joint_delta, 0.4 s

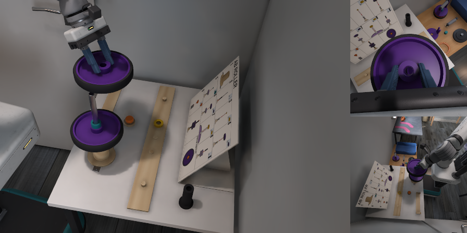R joints -55 1 119 -35 58 -84, 384 273 382, 46 -18 -87, -39 -92 -1, 41. Torso joints 479. Camera 729 -376 952, -13 67 -73, 96 26 7

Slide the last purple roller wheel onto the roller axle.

R517454576494501551460
